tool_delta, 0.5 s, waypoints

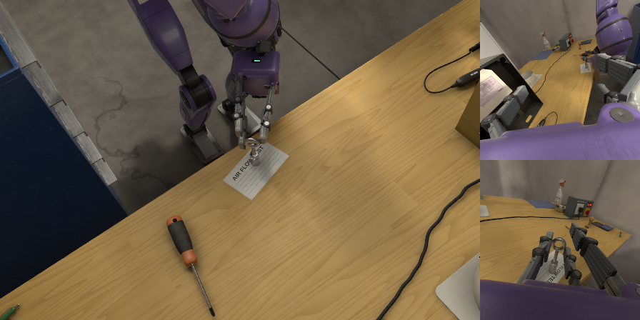R -52 740 510, -10 11 -99, -99 0 10, 29. L 274 556 820, -42 20 -88, -89 11 45, 128. Camera 841, -9 85 52, 99 10 0

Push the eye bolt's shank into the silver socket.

R496500500500500500493 L500500500
